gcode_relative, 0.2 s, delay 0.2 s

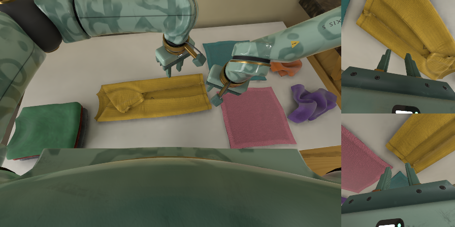R 398 -166 877, 23 1 -97, 34 94 9, 36. L 466 -11 904, 10 2 -99, -57 82 -4, 36. Base. Head 0 69. Camera 146 0 1289, 36 0 -93, 0 -100 0

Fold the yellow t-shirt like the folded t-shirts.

T1 G91 G1 X-2.7 Y2.1 Z-3.7 A-1.9 B-1.6 C6.8 S35.9
T2 G91 G1 X12.6 Y-33.3 Z-10.0 A0.9 B-0.4 C-6.7 S36.1
